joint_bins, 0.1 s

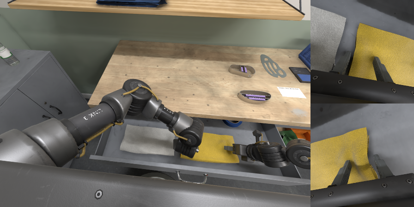R joints 65 72 -120 122 -17 -34 -65, 355 -380 30, 34 16 -93, -1 -98 -18, 56. L joints 68 -20 -115 89 -70 -43 21, 356 -131 29, 34 -17 -93, 0 -98 18, 56. Torso joints 775. Base. Head 6 54. Camera 122 7 713, 58 6 -81, 10 -100 0

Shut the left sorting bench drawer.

128 129 128 128 127 129 128 131 129 129 128 130 127 128 129 129 128 128 128 128 128 128
